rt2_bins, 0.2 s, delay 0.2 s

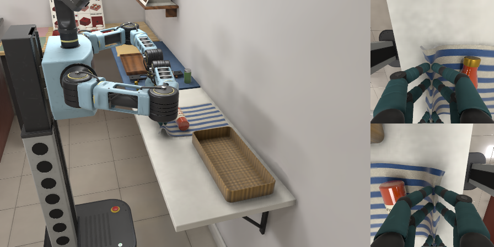R 371 -71 59, 0 0 -100, -100 1 0, 1, tips 18 -6 132, 19 11 132, -19 13 131, -19 -5 132. L 371 74 59, 0 0 -100, 100 0 0, 1, tips 18 6 130, 19 -11 130, -19 -10 132, -19 8 133. Base. Camera 131 -1238 730, 24 83 -50, 96 -27 1

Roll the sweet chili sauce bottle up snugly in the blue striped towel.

0 155 127 132 128 128 128 255 128 128 128 128 128 128 128 128 128 128 128 128 155 128 132 128 128 128 255 128 128 128 128 128 128 128 128 128 128 128 128 128 128 128
